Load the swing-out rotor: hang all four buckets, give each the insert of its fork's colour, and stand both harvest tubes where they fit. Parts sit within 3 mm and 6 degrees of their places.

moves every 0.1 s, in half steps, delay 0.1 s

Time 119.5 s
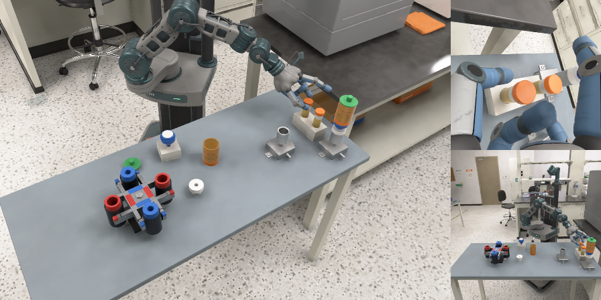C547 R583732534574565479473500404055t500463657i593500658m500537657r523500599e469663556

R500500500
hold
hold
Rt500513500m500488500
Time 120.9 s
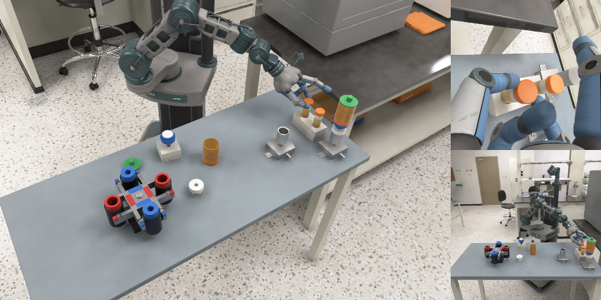C547 R583733534574564479473500404030t500475658i593500658m500524659r523500599e470663556

hold
hold
R500482500
R500462500
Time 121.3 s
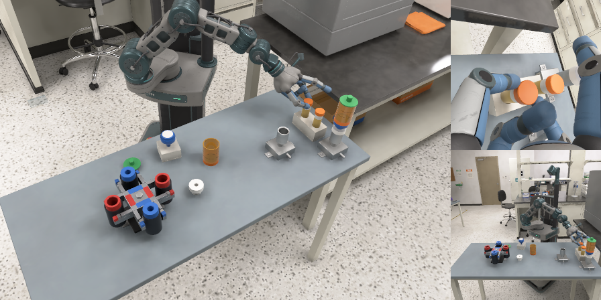C547 R583733534574565479473501404030t500476658i593500658m500525658r523500599e470663556

R500442500
R498432499
R490418492500502500500
R477410482500506500500
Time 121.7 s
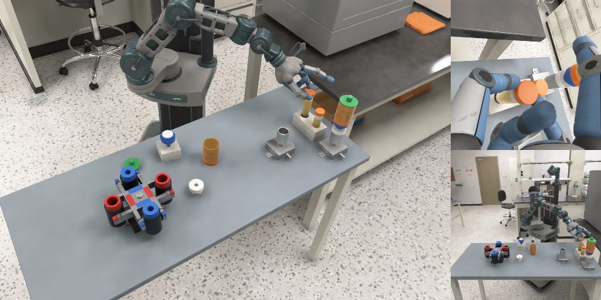C547 R583720534574564479473500404030t500476658i593500658m500525657r523500599e467660556

R457416467500510500500
R443428455500512500500
R431444443499516502500
R424456438499518502500
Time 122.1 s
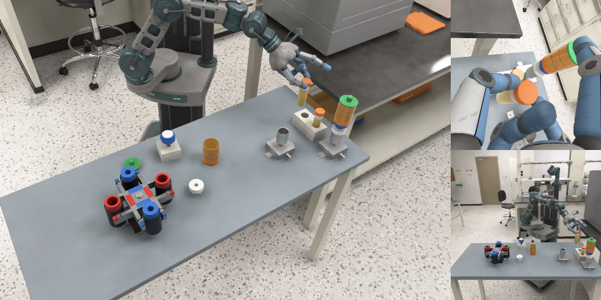C547 R573704526572564474465500406030t500476658i593500658m500525657r523500599e458654555

R421466439500518500500
R419472436500520500500
R417480433500520500500
R417484433500522500500
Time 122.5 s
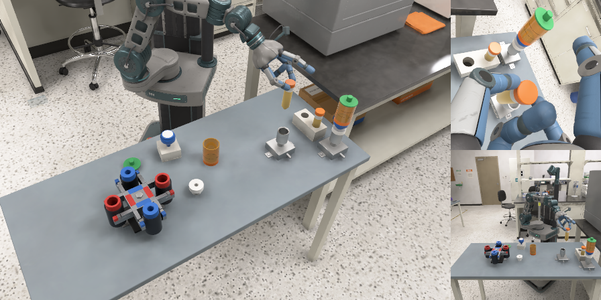C547 R556697513568564464453500412030t500476658i593500658m500525657r523500599e445650556

R417488433500524500500
R419490436499524502500
R417492433499524502500
R417494433500524500500
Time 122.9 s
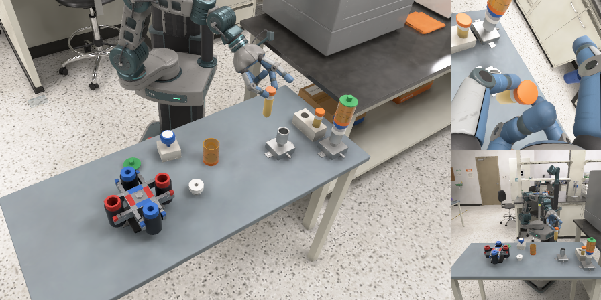C547 R539694498561564453439500421030t500476658i593500658m500525657r523500599e435647557

R417496433500524500500
R418498431500524500500
R417500433502526501500
R416498432500526500500
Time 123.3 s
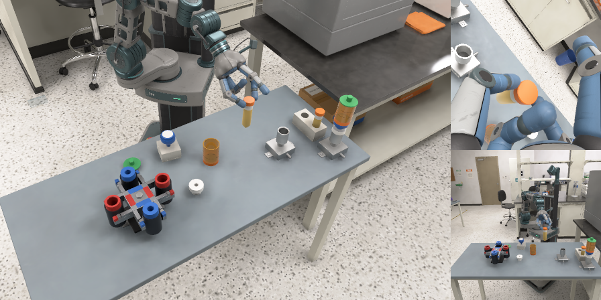C547 R521694483552564443426500433030t500476658i593500658m500525657r523500599e428646559

R417500433499524502500
R417500433499524502500
R418502431500524500500
R417502433500522500500
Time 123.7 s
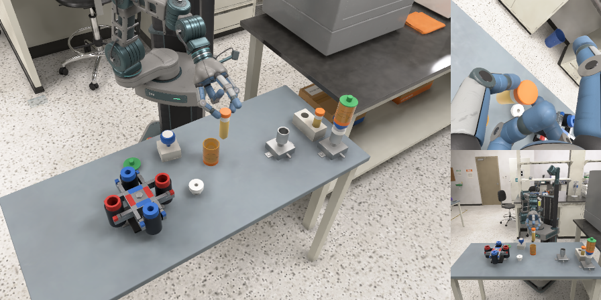C547 R503694469540565435415500447030t500476658i593500658m500525657r523500599e424646559

R417502433500522500500
R417502433500520500500
R417502433500518500500
R417504433500518500500e491512481
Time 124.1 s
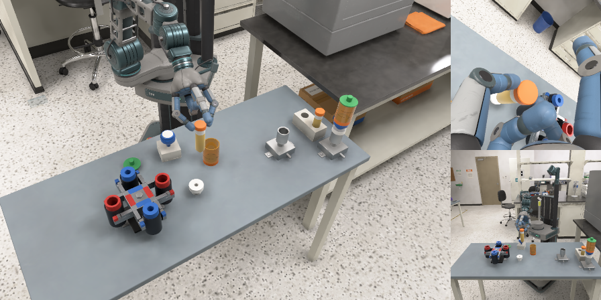C547 R485694454530565430408501461030t500476658i593500658m500525657r523500599e422647557

R421504435498516499500e491516479
R423508440497514501500
R434508446499512502500
R447510456500508500500
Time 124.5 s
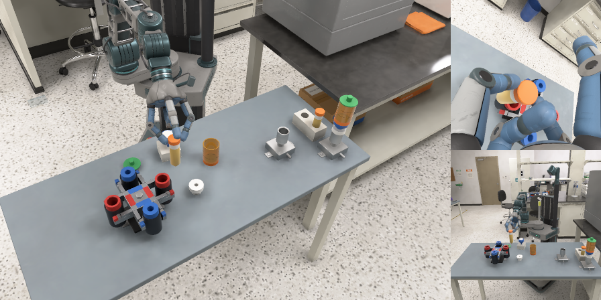C547 R468696441522565427404500471030t500476658i593500658m500525657r523500599e420649552

R462512467
R471514477498502499500
R485510489
R494504498500502500500
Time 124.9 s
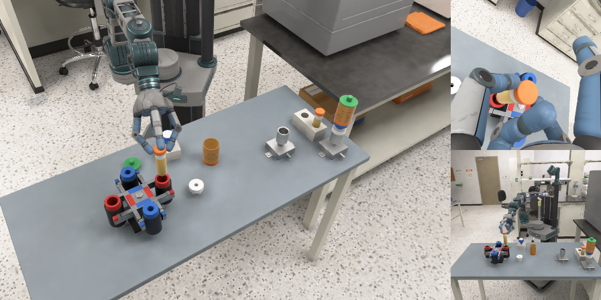C547 R460699434520565426403500474030t500476658i593500658m500525657r523500599e419651548

hold
hold
hold
R500498500
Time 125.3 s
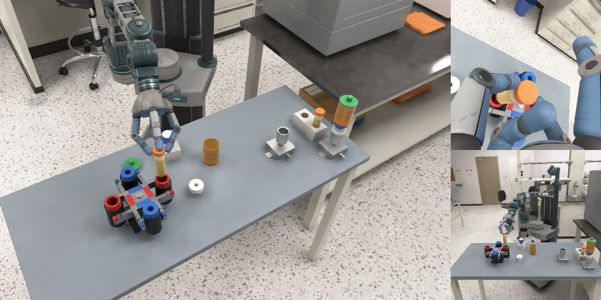C547 R460699434520565426403500475030t500476658i593500658m500525657r523500599e419651548

R500502500
R502510501498500499500
R502520501
R502526501
R502532501
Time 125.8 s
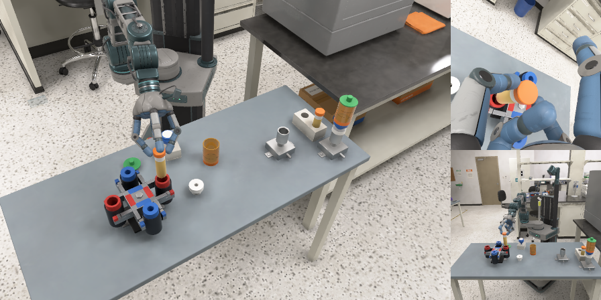C547 R460701434520564426403500475030t500476658i593500658m500525657r523500599e419651548

R500536500
R500540500
R500542500
R499542502
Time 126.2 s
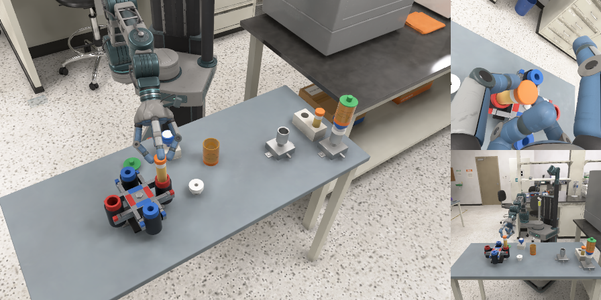C547 R461708434520564426403500475030t500476658i593500658m500525657r523500599e420652547

R498538499
R500534500
R502528501
R499524502
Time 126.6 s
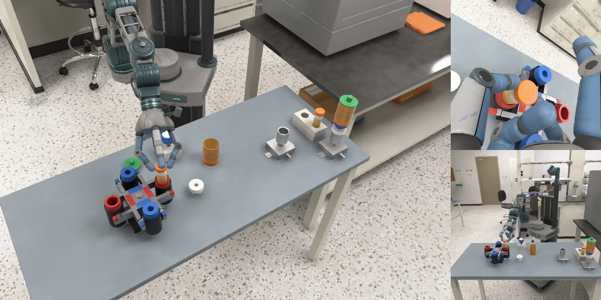C547 R460716434520564426403500475030t500476658i593500658m500525657r523500599e420653546

R500516500
R500510500
hold
R500502500
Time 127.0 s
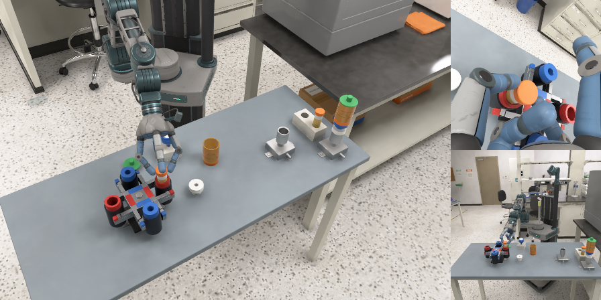C547 R461720434520564426403500475030t500476658i593500658m500525657r523500599e421654545

hold
hold
Rt500490500m500508500
Rt500483499m500512500
Rt500480498m500512499
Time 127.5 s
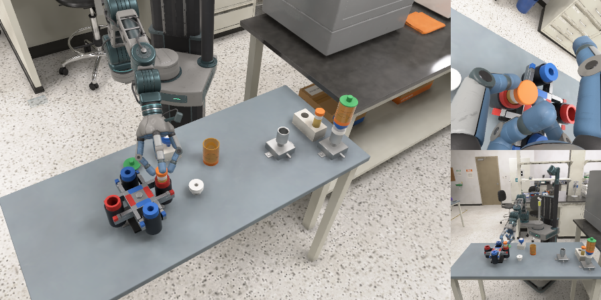C547 R460721434520564426403500475033t500474657i593500658m500526657r523500599e421654545

Rt500495500m500506500
Rt500505501m500499500
Rt500509501m500497501
hold
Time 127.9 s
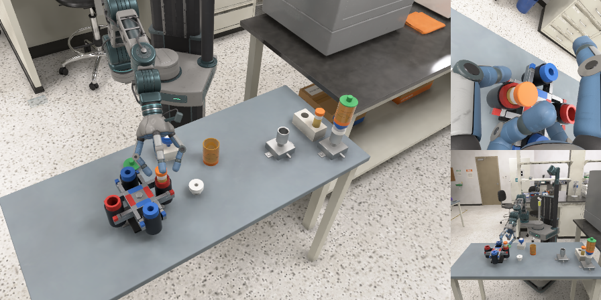C547 R461721434520564426403500475056t500461657i593500658m500536657r523500599e421654545

Rm500498500
hold
hold
R500478500
R501454503
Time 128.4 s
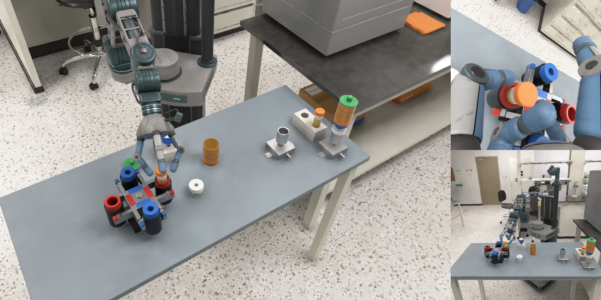C547 R461721434520564426403500475047t500467657i593500658m500533657r523500599e421654545

R508436512500498500500
R516430524500496500500
R533434546500492500500
R548444568500488500500
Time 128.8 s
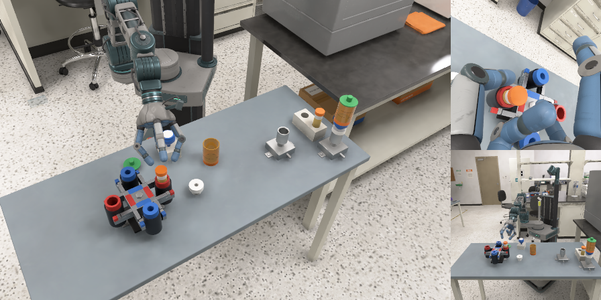C547 R462709437521564426404500473047t500467657i593500658m500533657r523500599e419651549

R557460580500486500500
R560474586500484500500
R563486587500482500500
R564490590500482500500
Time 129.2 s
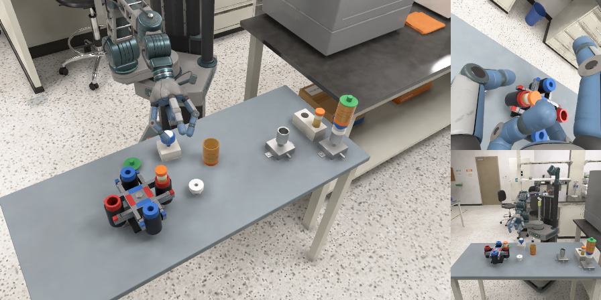C547 R473700453528563428407500464047t500467657i593500658m500533657r523500599e417647559

R564496590503480499500
R565498588503480499500
R567500584500478500500e494500526
R572500582500478500500
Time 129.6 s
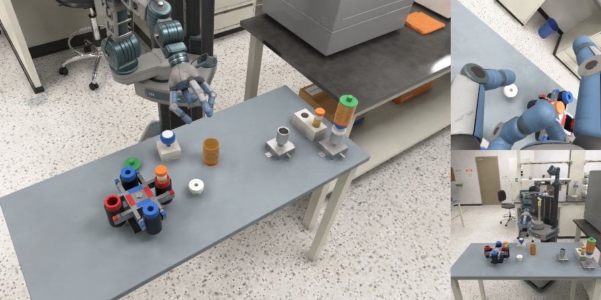C547 R487698472538563433413501451047t500467657i593500658m500533657r523500599e414645567

R575500579500476500500
R580500573500476500500
R585502566500476500500
R588500565501476498500
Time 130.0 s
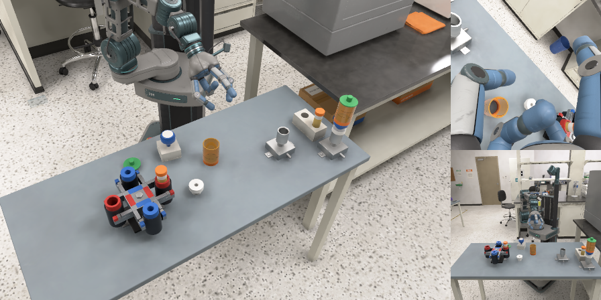C547 R504698489549563440422500437047t500467657i593500658m500533657r523500599e415645569

R591500557501476498500
R595500553500476500500
R597500547500476500500
R600500542500476500500
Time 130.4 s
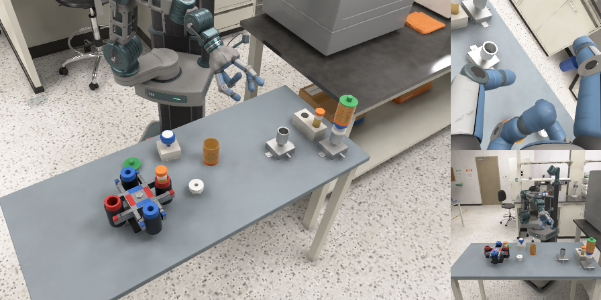C547 R523698501559563449434501425047t500467657i593500658m500533657r523500599e421646565

R602500536499476497500
R605500533499476497500
R605500529499478497500
R607502525498478499500
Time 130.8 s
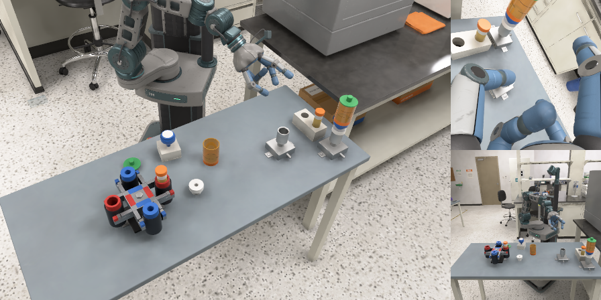C547 R545698510567563460448501415047t500467657i593500658m500533657r523500599e434648559

R606508522498480499500
R606514522501480498500
R603522523501482498500e583534478
R599532522499482497500
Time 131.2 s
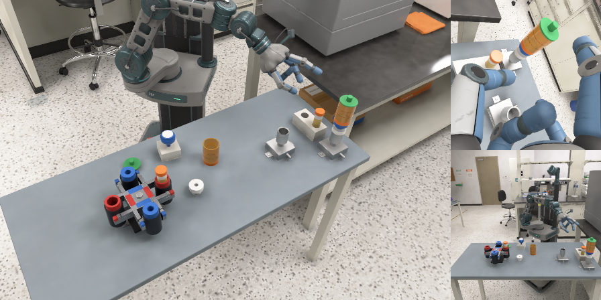C547 R568700515572563470462500408047t500467657i593500658m500533657r523500599e452652553

R589546520499484497500
R576558515499486497500
R554564510499490497500
R532564507498492499500
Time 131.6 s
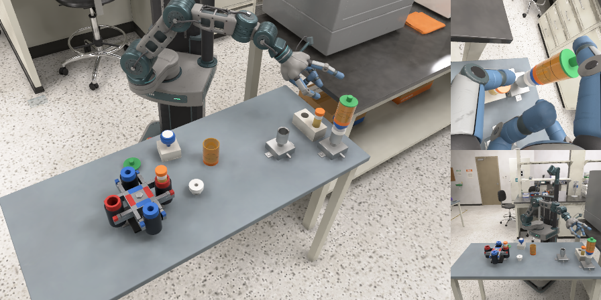C547 R587709520575562479473500404047t500467657i593500658m500533657r523500599e468660549

R514554502
R506542500501498498500
R500524500
hold
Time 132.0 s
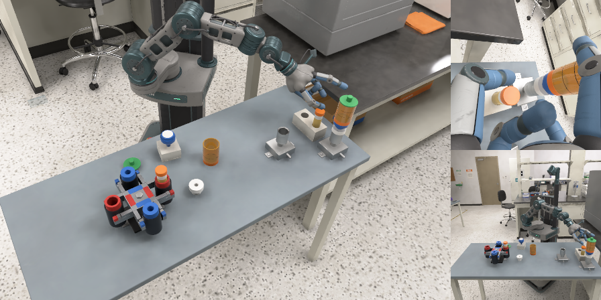C547 R592721521576562481476500403047t500467657i593500658m500533657r523500599e474664548

hold
hold
R501516498
R501532498
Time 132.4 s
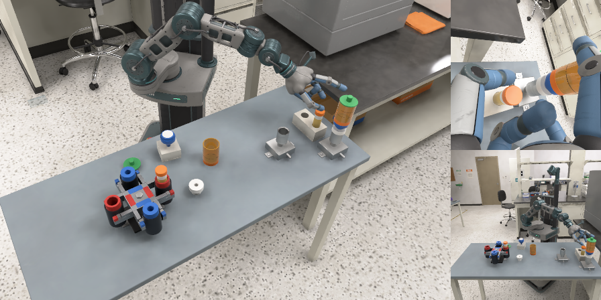C547 R592722521577561481476500403047t500467657i593500658m500533657r523500599e474664548

R501542498
R500538500
R498534499
R498526499
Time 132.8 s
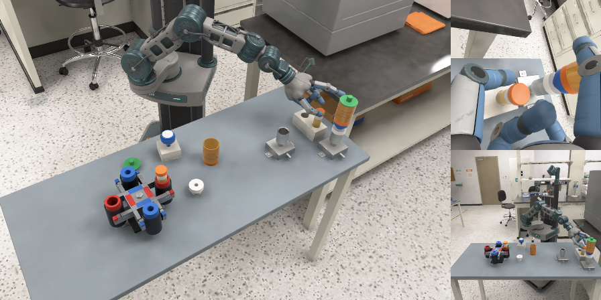C547 R592729521577561481476500403047t500467657i593500658m500533657r523500599e476667548

R500514500
hold
R500500500
hold
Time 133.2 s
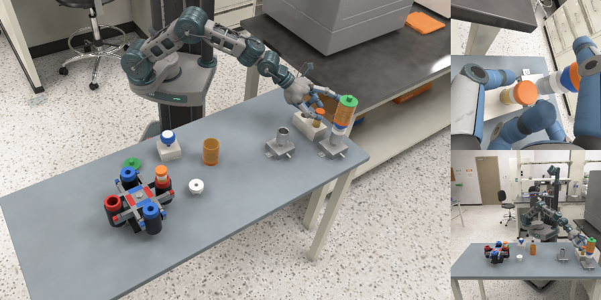C547 R592733521577561481476500403047t500467657i593500658m500533657r523500599e476668547

hold
Rt500509500m500491500
hold
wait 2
Rt500502500m500496500
